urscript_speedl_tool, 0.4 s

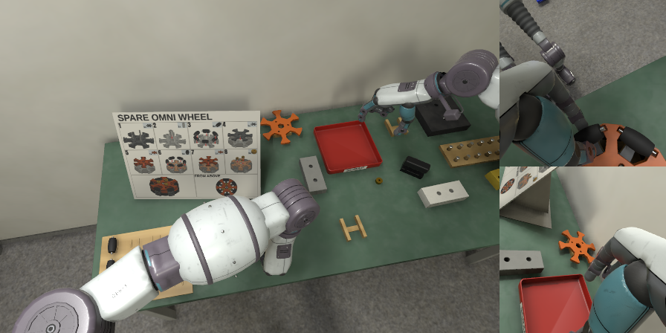R 357 695 549, -1 100 1, -87 -1 49, 56, tips 22 6 153, 21 110 154, 9 54 92. L 12 818 219, -24 90 37, -12 -40 91, 7, tips 21 -38 153, 24 -77 155, 9 -55 79. Base. Camera 1687, -3 86 51, 100 3 0

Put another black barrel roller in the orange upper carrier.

speedl(in_tool([0.000, 0.000, 0.000, 0.00, 0.00, 0.00]), a=5) # right
rq_move(136) # right
set_thumb([0.000, 0.000, 0.000]) # right
set_index([0.000, 0.000, 0.000]) # right
set_middle([0.000, 0.000, 0.000]) # right
speedl(in_tool([-0.002, -0.004, 0.008, 0.01, -0.11, -0.05]), a=5) # left
rq_move(255) # left
set_thumb([0.005, -0.002, -0.002]) # left
set_index([0.000, 0.000, 0.000]) # left
set_middle([0.000, 0.000, -0.002]) # left
set_base([0.000, 0.000, 0.000])
